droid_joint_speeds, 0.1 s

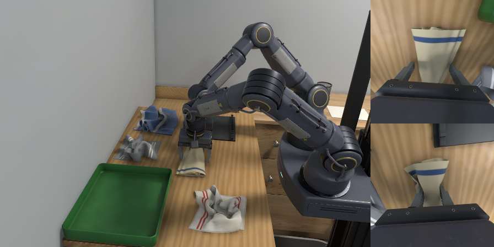R joints -22 50 -3 88 -22 51 -54, 500 -41 16, 0 0 -100, -100 1 0, 38. L joints 4 49 28 92 -37 52 -50, 500 53 25, 0 -21 -98, 100 -1 0, 91. Torso joints 486. Base. Camera 418 1105 706, 10 -88 -46, -99 -13 2

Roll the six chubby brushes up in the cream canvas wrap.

[0.00, 0.00, 0.00, 0.00, 0.00, 0.00, 0.00, 0.70, 0.00, 0.03, -0.03, 0.03, -0.03, -0.06, 0.01, 0.18, 0.000, 0.000, 0.000, 0.00]
